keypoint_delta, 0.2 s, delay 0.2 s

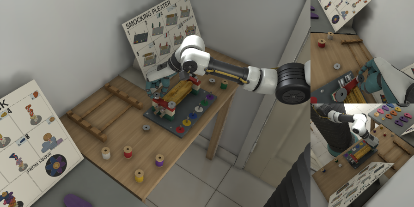R 29 691 727, 0 100 -1, -99 0 12, 9, tips 8 31 125, 22 64 126, 7 45 68, -10 42 61, -22 40 56. Base. Camera 789, 2 71 70, 100 -3 0

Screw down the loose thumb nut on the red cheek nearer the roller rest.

R500500500505500500497500501t506498499i493502499m500500499r500500501l500500500 B500500500
